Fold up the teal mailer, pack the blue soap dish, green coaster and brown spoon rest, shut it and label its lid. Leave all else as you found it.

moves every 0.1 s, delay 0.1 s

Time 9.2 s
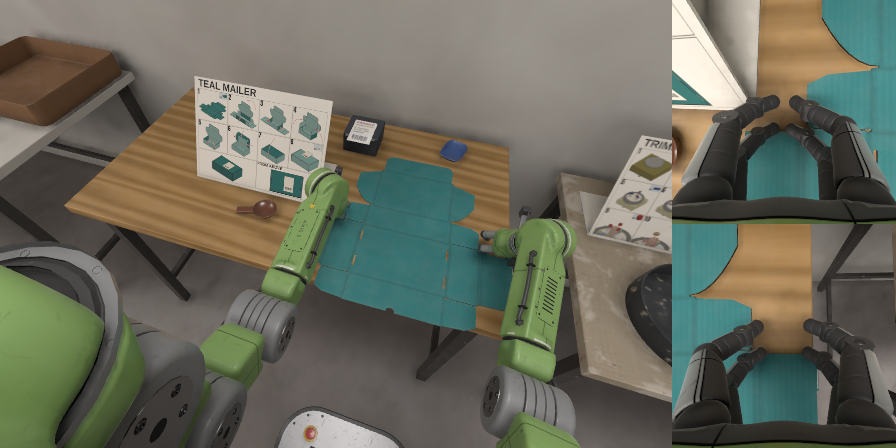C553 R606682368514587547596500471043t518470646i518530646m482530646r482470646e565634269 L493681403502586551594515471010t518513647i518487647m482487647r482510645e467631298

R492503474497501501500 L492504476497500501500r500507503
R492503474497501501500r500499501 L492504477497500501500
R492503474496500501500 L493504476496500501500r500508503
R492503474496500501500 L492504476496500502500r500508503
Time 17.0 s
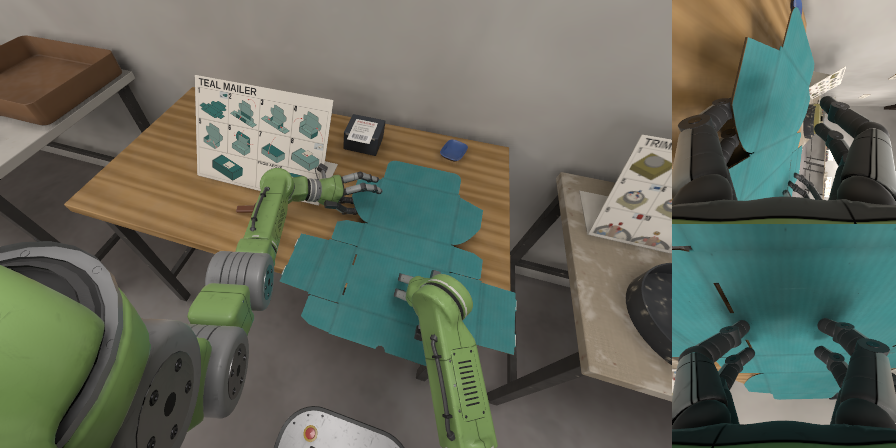C553 R551680339515586548405499531075t518454646i518545646m482546646r482455647e550643234 L520666405591536521538408488080t518548647i518452647m482449647r482547647e459623318

L501458479523522504500
L497456472526525504500m500505500
Rt500501501 L492459464527526503500i500500499
R502513501i500500502 L489463459526526502500m500506500
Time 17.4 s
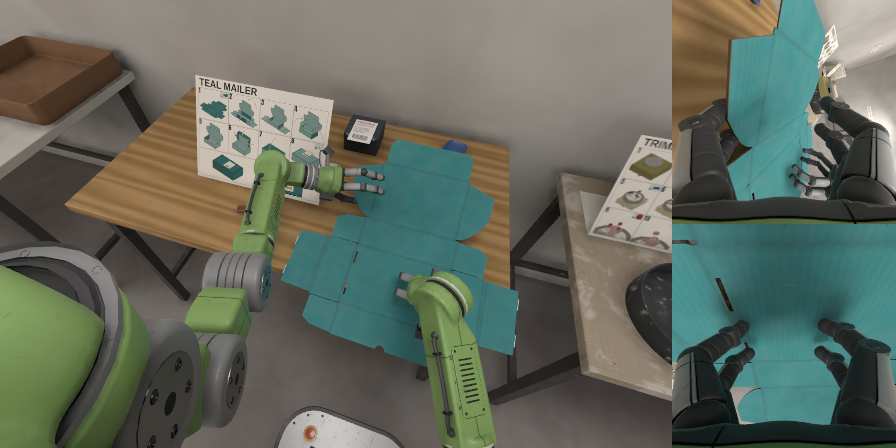C553 R551679340515586548405499531076t518454646i518545645m482546646r482455647e550643235 L520649395593537505534422446080t518548647i518452647m482449647r482547647e458622315

L485470453525527500500
L482476450524527500500i500500501m500508500
Rt500502501 L481485449523526499500i500500501
Rt500502501i500501502 L480492450521525498500m500509500
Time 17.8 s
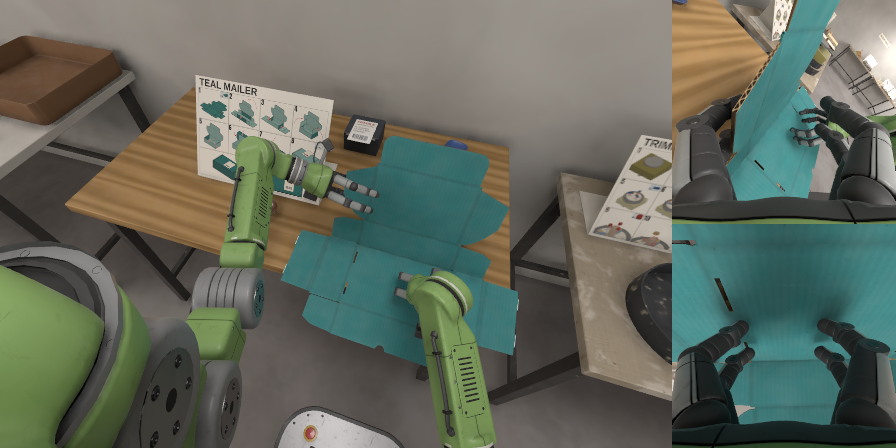C553 R551680340515587548405499531075t518454646i518545646m482546646r482455647e550643235 L512638374591540486509450414080t518548647i518452646m482449647r482547647e456623306

L481499454518522497500
Rt500502501 L486504466513516498500m500507500
L503502505497500500500
Re500500498 L520500543480483502500m500504500e504499528
